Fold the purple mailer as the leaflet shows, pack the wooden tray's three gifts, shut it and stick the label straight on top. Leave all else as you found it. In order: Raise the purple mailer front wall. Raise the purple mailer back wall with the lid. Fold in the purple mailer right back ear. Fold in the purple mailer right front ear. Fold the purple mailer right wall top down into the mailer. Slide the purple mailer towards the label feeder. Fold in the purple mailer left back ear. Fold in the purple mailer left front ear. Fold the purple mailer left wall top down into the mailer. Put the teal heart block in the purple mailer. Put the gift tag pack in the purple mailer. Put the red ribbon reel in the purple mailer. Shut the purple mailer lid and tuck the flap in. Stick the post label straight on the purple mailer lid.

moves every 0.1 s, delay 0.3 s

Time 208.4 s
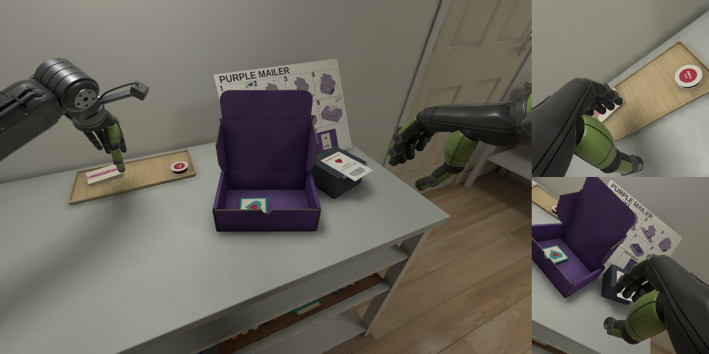C539 R556557329483597518459476588036t515521625i521572626m504572625r487572622l472575609e628554260 L409582379502600498547498412078t515500624i521407626m504406625r488406622l473406608e386554292 E513537

L460512523500493500500
L471526517501494501500
L483530510501496501500
L494517504
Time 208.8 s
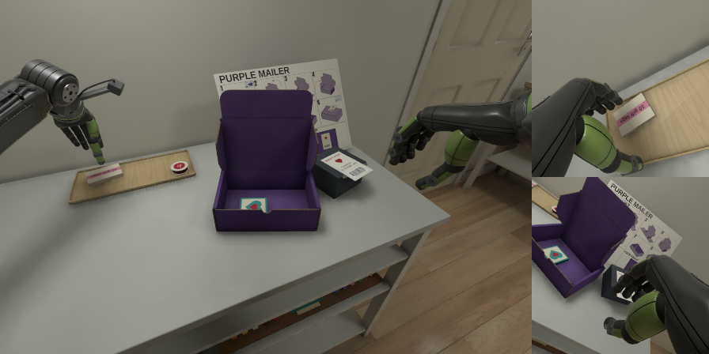C539 R556557329483597518459476588036t515521625i521572626m504572625r487572622l472575609e628554259 L389587390502600498558497418078t515500624i521407626m504406625r488406622l473406608e391555297 E513537

hold
L502498499
hold
hold
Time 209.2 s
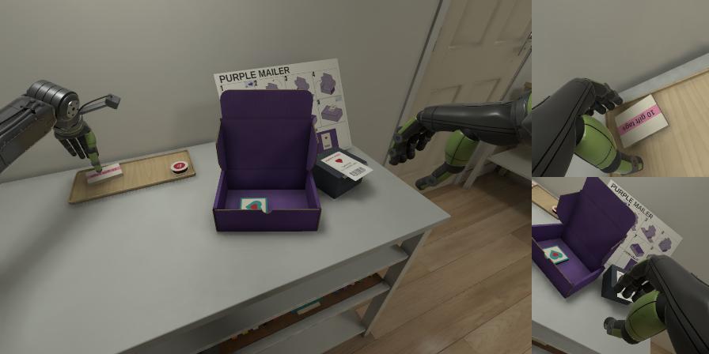C539 R556556329483597518459476588036t515521625i521572626m504572625r487572622l472575609e628554259 L384595393502600498560498420078t515500624i521407626m504406625r488406622l473406608e392558298 E513537

hold
L502498499
hold
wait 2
L499512504t500503500i500497500m500497500r500497500l499496498
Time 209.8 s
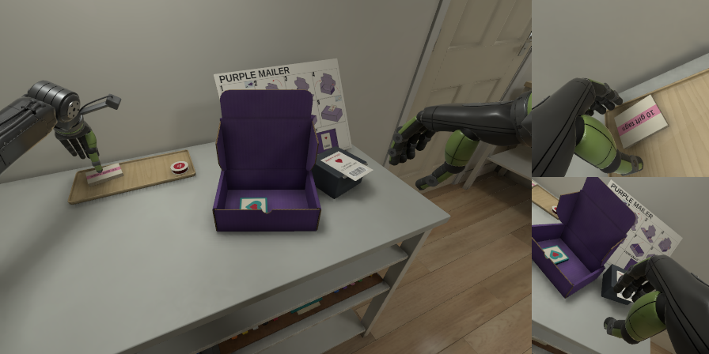C539 R556557329483597518459476588036t515521625i521572626m504572625r487572622l472575609e628554259 L385595393501600498560498420078t515500624i521407626m504406625r488406622l473406608e392558298 E513537

L498524508e506505506
L500524506
L500517501
L501509498
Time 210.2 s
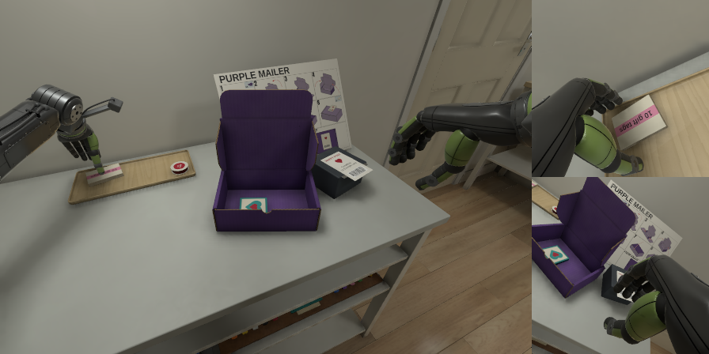C539 R556557329483597518459476588036t515521625i521572626m504572625r487572622l472575609e628554260 L384601395501600498560498420083t515502624i521404626m504404625r488404622l473406607e393559300 E513537

hold
hold
hold
hold
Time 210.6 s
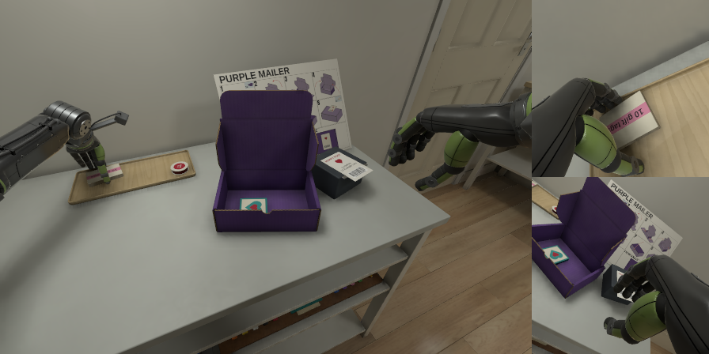C539 R556557329483597518459476588036t515521625i521572626m504572625r487572622l472575609e628554259 L384606395501600498560498420084t515503624i521404626m504404625r488403622l473406607e393561299 E513537

L500500499
L500502499
L500504499
L501505499
L501505499
L501504499
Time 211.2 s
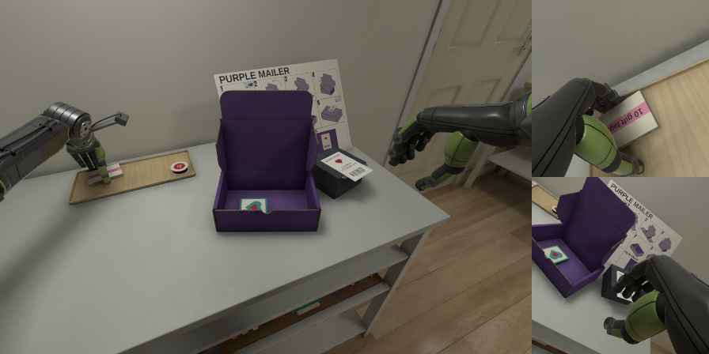C539 R556557329483597518459476588036t515521625i521572626m504572625r487572622l472575609e628554259 L384607396501600499560498420084t515503624i521403625m504403625r488403622l473406607e393562299 E513537

L501503499
L501498499
hold
hold
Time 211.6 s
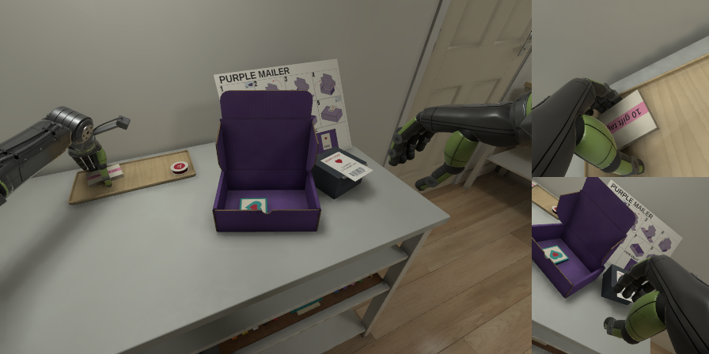C539 R556557329483597518459476588036t515521625i521572626m504572625r487572622l472575609e628554259 L384609396501600499561498420084t515503624i521404626m504403625r488403622l473406607e393562300 E513537

hold
hold
hold
L501499498
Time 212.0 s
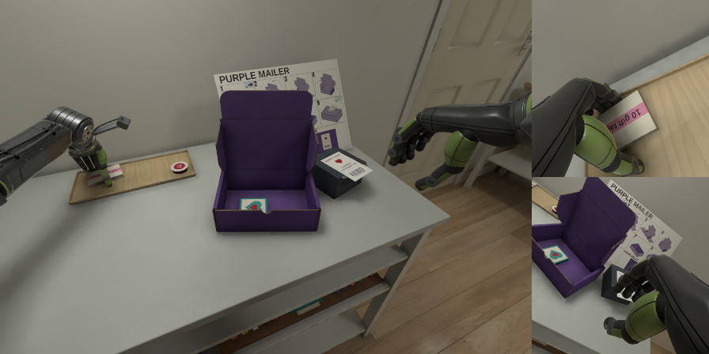C539 R556557329483597518459476588036t515521625i521572626m504572625r487572622l472575609e628554259 L384609396501600499560498420084t515503624i521404626m504403625r488403622l473406607e393562300 E513537

L502500497m501501501
L503501496
L503501495
L504501494
L504502494m500504500
L504502494
